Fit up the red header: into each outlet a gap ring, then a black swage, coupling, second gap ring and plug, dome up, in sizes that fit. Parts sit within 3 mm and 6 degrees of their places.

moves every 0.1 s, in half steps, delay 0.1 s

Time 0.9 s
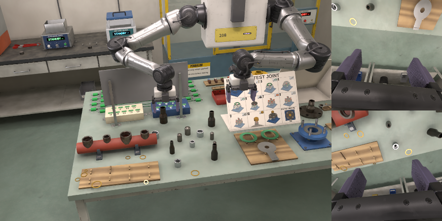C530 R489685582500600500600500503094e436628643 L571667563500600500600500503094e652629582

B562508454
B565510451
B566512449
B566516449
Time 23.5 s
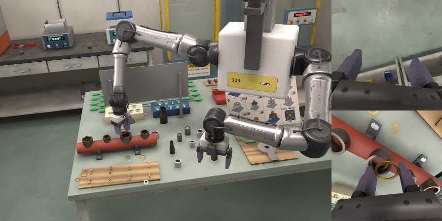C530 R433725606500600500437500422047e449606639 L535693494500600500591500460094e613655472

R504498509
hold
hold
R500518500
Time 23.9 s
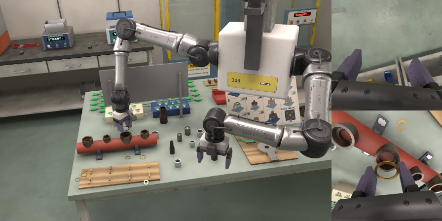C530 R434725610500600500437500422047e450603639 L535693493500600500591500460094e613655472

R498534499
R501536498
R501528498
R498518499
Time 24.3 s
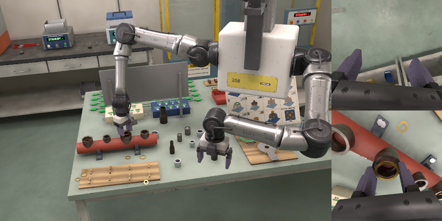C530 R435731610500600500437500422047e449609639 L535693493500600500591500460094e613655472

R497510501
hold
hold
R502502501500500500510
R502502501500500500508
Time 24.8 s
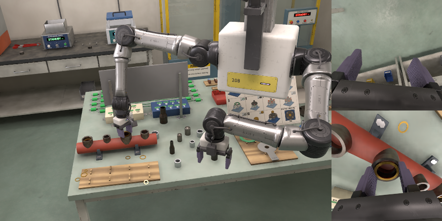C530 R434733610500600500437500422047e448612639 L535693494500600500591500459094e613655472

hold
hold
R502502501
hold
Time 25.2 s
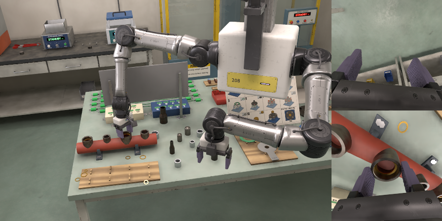C530 R434733610500600500437500422055e448612639 L534693493500600500591500460094e613655472

hold
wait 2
R509488494500502500489
R519476481500508500500
R539480461500518500500
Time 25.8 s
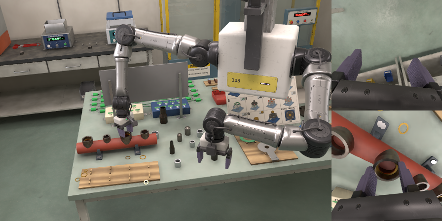C530 R436731609500600500436500423044e449611639 L535693494500600500591500459094e613655472

R558496442500526500500
R567520436500530500500
R563540438500528500500
R552554448500524500500
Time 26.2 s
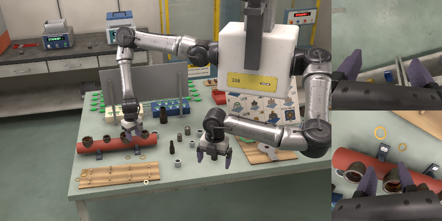C530 R448732597500600500422500437044e448614639 L535693493500600500591500460094e613655472

R544560457500520500500
R534552469500514500500
R523538479500510500500
R509518489
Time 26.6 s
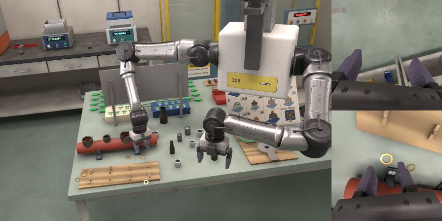C530 R457744588500600500415500448044e447632638 L535693493500600500591500460094e613655472

hold
R500500500
hold
R502504501
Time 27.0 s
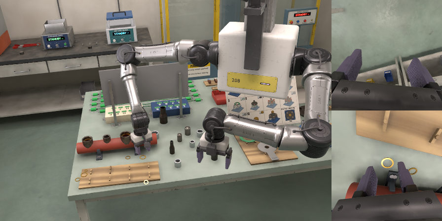C530 R458745587500600500414500449044e448636638 L535693494500600500591500459094e613655472

R499520502
R499538502
R502546501
R502544501
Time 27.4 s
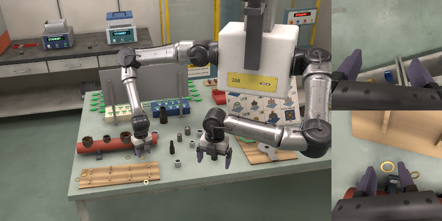C530 R458751588500600500414500449044e448640638 L535693494500600500591500459094e613655472

R500532500
R498520499
R498510499
R500504500
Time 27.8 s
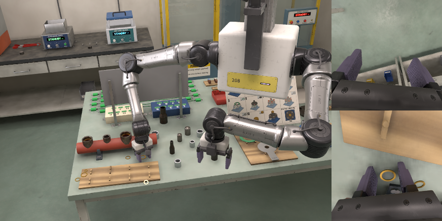C530 R458757588500600500414500449044e449646637 L535693494500600500591500460094e613655472

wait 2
R500502500500502500485
hold
R502502501500500500500
hold
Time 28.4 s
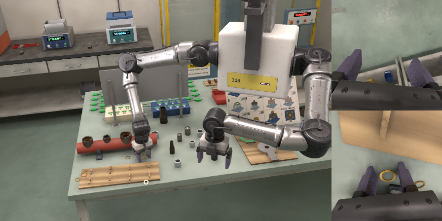C530 R457757588500600500414500450044e449646637 L535693494500600500591500460094e613655472

hold
hold
hold
hold
R500478500
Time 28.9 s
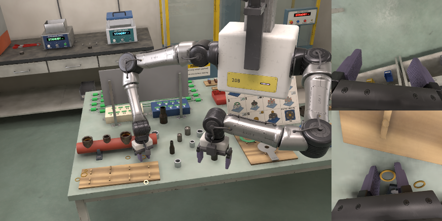C530 R458757588500600500414500449032e449646637 L535693494500600500591500459094e613655472

R501452503
R500426514
R502410527
R505406541
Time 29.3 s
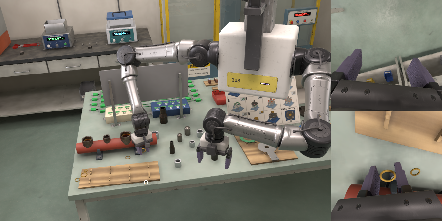C530 R458745590500600500414500449032e448637638 L535693493500600500591500459094e613655472

R508414550
R510432563e512396508
R511450571
R510470563
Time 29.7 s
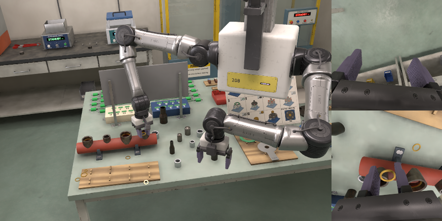C530 R459728602500600500414499449032e449612640 L535693493500600500591500459094e613655472

R508484548
R504494527
hold
hold
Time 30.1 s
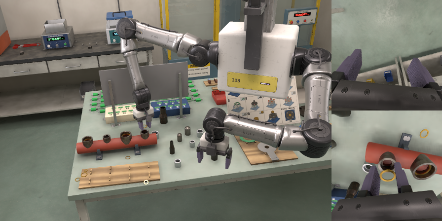C530 R461725611500600500414500450032e451603641 L535693494500600500591500459094e613655472

hold
R500518500
R500534500
R500534500
R500526500
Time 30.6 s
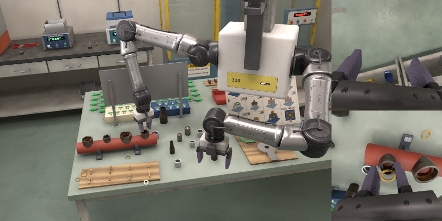C530 R461728611500600500414500449032e450607641 L535693494500600500591500460094e613655472

R498518499
R498510499
R500504500
hold
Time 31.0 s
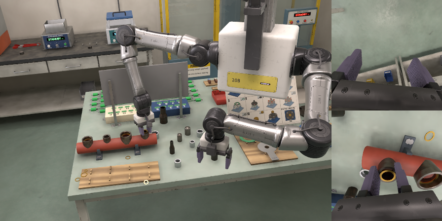C530 R461733611500600500414500449032e449611641 L535693494500600500591500459094e613655472

hold
R500500500500500500510
R500500500500500500508
hold
hold
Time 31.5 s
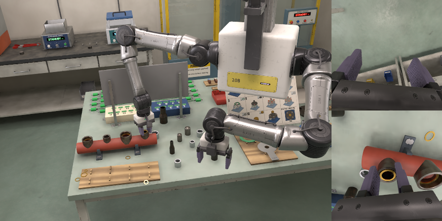C530 R461733611500600500414500449038e449611641 L535693494500600500591500459094e613655472

hold
hold
hold
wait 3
R494484494500502500497
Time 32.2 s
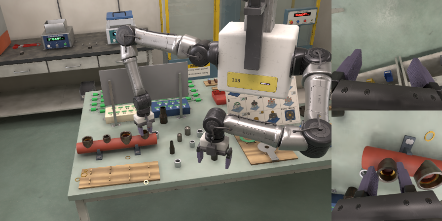C530 R461733611500600500414500449040e449611641 L535693494500600500591500459094e613655472

R484468485500508500500
R460474463500520500500
R438496441500530500500
R433522434500532500500
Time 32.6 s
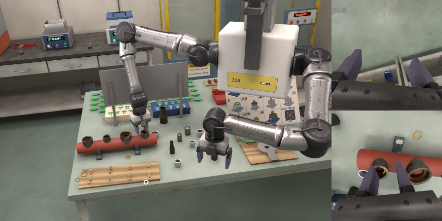C530 R454728605500600500409500459037e450608640 L534693494500600500591500459094e613654472

R437542439500530500500
R445558448500526500500
R452564455500522500500
R467554467499516502500
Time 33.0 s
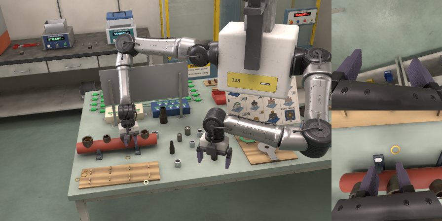C530 R441738592501600500402501480037e447623639 L535693494500600500591500459094e613655472

R476540478499510502500
R486522489
hold
hold
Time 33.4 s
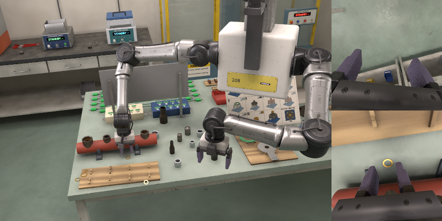C530 R437745588500600500401500486037e447635638 L535693493500600500591500459094e613654472

hold
hold
R500520500500502500500
R499542502
R502548501
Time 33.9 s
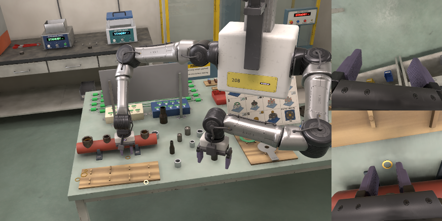C530 R437748588500600500401500487037e448637637 L534693494500600500591500459094e613654472

R500542500
R500532500
R500522500
hold
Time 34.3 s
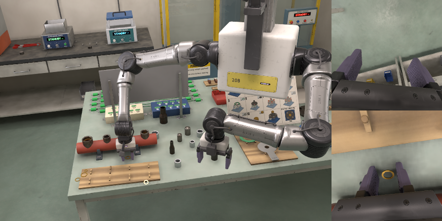C530 R437757588500600500401500487037e449645636 L535693493500600500591500460094e613655472

hold
R500502500500500500485
hold
hold
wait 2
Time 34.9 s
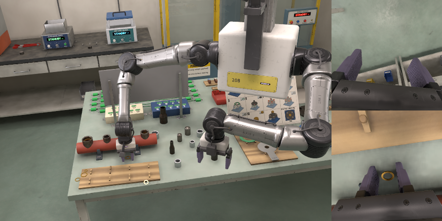C530 R437757588500600500401500487035e449646636 L535693494500600500591500459094e613655472

hold
hold
hold
R503480499
R500456500
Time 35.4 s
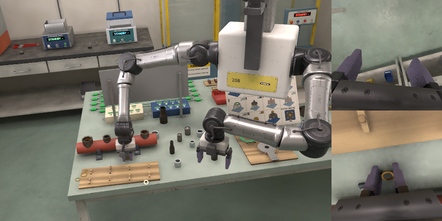C530 R437757588500600500401500487026e449646636 L534693494500600500591500459094e613655472

R486434508
R474422514
R463420521
R454428528
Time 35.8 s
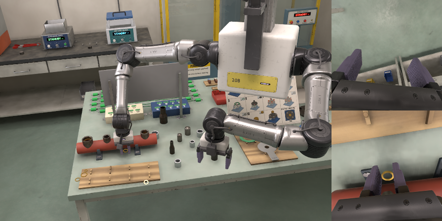C530 R434744589500600500401500487026e447633638 L535693493500600500591500459094e613655472

R444436533
R439446537
R435458539
R436470537
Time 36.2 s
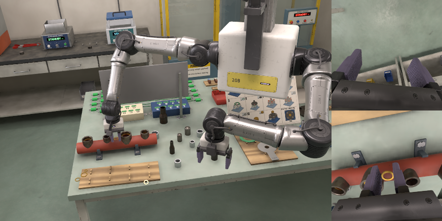C530 R422730596500600500401500487026e448619639 L535693494500600500591500460094e613655472

R446480532
R462488523
R481494511
R493498503
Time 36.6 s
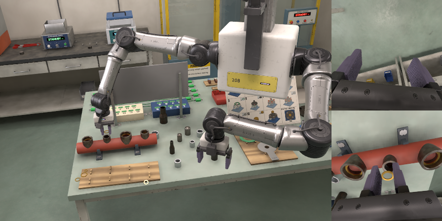C530 R411725603500600500401500487026e448616640 L535693494500600500591500459094e613655472

hold
hold
R500518500
R500534500
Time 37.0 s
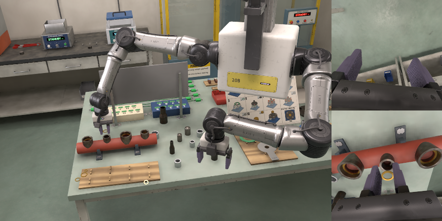C530 R410725603500600500401500487026e448616640 L535693493500600500591500460094e613655472

R503536499
R503528499
R500518500
R500510500
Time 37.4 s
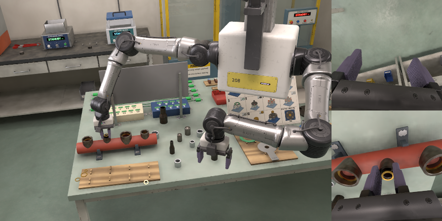C530 R410731603500600500401500487026e448622639 L535693493500600500591500460094e613655472

R500504500
hold
hold
R500500500500500500510
R500500500500500500508
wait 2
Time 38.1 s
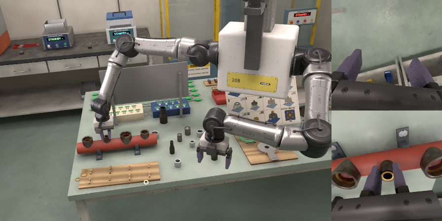C530 R410733603500600500401500487026e447623639 L535693494500600500591500459094e613655472

hold
hold
hold
hold
R505480496
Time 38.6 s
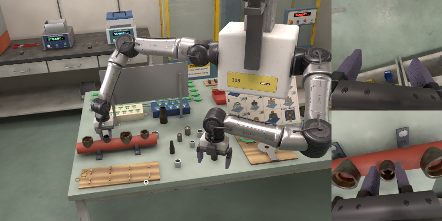C530 R410733603500600500401500487034e447623639 L535693494500600500591500459094e613655472

R514458490
R535442475
R556436460
R566434452
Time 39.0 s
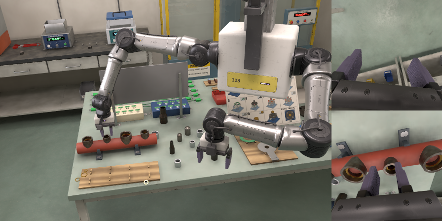C530 R414725601500600500401500487034e448615640 L534693494500600500591500459094e613655472

R566436452
R567436450
R569438451e512462503
R567438450
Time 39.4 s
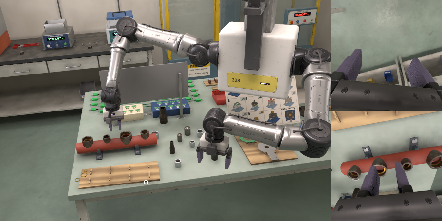C530 R429710590500600500401500487034e451603639 L535693494500600500591500460094e613655472

R567436450
R567436450
R567438450
R569438451
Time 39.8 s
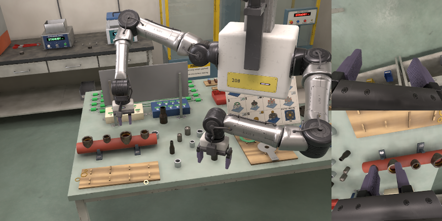C530 R443696580500600500401500487034e453596640 L535693494500600500591500460094e613655472

R566438452
R563440453
R560446458
R548458466
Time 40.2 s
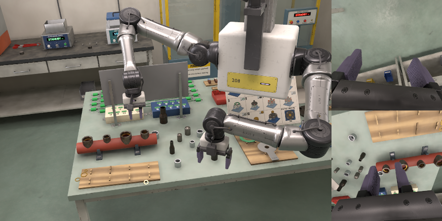C530 R458683569500600500401500487034e453594639 L535693494500600500591500460094e613655472

R534470477
R519484486
hold
R500500500
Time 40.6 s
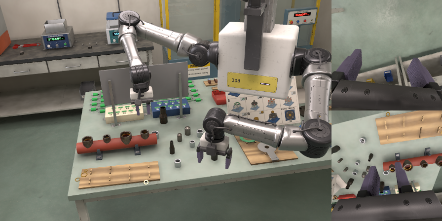C530 R466676564500600500401500487034e452597638 L535693493500600500591500460094e613655472

hold
hold
B500500497
B501501491
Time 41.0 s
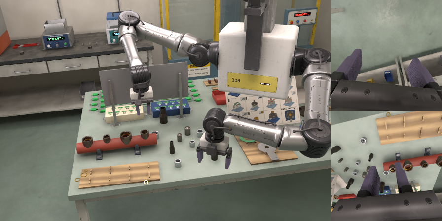C530 R466676564500600500401500487034e452597638 L535693494500600500591500459094e613655472

B502501485
B503502478
B503503472
B504503467
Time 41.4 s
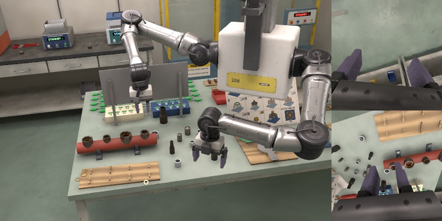C530 R465676570500600500400500492034e454597643 L530693496500600500589500455094e608655470

B506503461
B506505455
B506506450
B508506445
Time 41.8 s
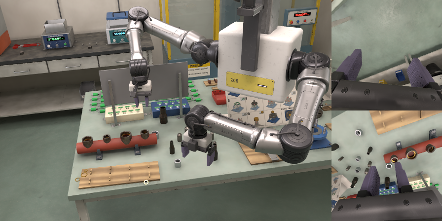C530 R464675583500600500400500505034e462597656 L519693501500600500583500444094e595655467

B509508440
B509509436
B509510432
B509512428
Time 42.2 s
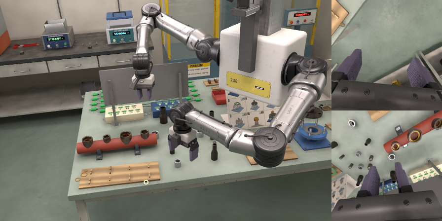C530 R466676602500600500403500523034e477597674 L505693511500600500571500429094e574655463

B509513425
B509514423
B509515421
B508517419
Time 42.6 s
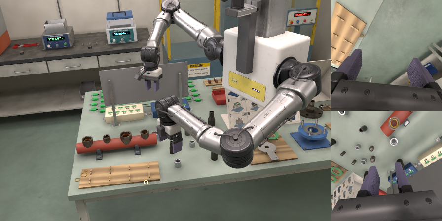C530 R476676624500600500411500545034e502597691 L493693527500600500552500415094e548655464

B506518417
B506518416
B506518415
B504519416
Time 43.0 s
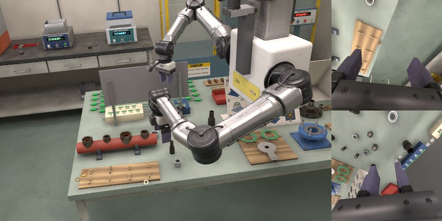C530 R494676644500600500425500566034e536597702 L485693546500600500529500404094e523655471

B502519416
B501519417
B500518419
B499517421
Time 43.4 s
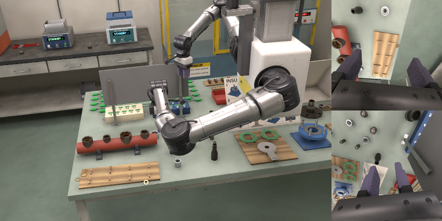C530 R518676659500600500444500583034e573597705 L485693566500600500504500400094e503655484

B498516423
B497515426
B496514430
B496513433
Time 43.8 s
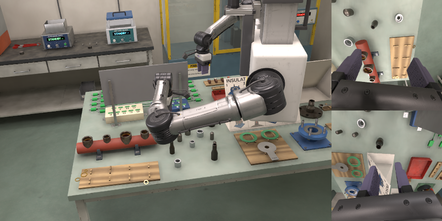C530 R545676667500600500465500594034e610597699 L491693585500600500481500402094e489655501

B496512438
B495510442
B495508446
B496507452
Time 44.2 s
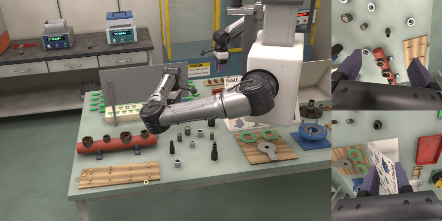C530 R569676670500600500483500599034e639597688 L501693599500600500463500407094e482655518

B497507457
B497506463
B497504468
B497503474
